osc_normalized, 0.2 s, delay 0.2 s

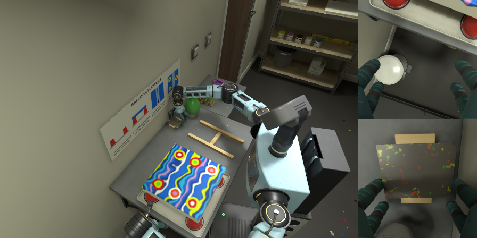R 534 -457 25, 1 2 -100, 92 -40 0, 87, tips 19 -51 131, 19 52 131, -19 51 131, -19 -51 131. L 497 288 151, 0 -29 -96, -100 0 0, 100, tips 19 58 131, 19 -58 131, -19 -58 131, -19 58 131. Base. Camera 320 574 1095, 14 -69 -71, -98 -19 -1

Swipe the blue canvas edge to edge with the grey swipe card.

[0.000, 0.000, 0.000, 0.000, 0.000, 0.000, -0.51, 0.000, 0.029, -0.002, 0.000, -0.030, -0.003, 0.000, -0.017, 0.000, 0.000, -0.006, 0.000, 0.000, 0.000, 0.000, 0.000, 0.000, 0.000, -0.79, 0.000, 0.000, 0.000, 0.000, 0.000, 0.000, 0.000, 0.000, 0.000, 0.000, 0.000, 0.000, 0.000, 0.000, 0.000]
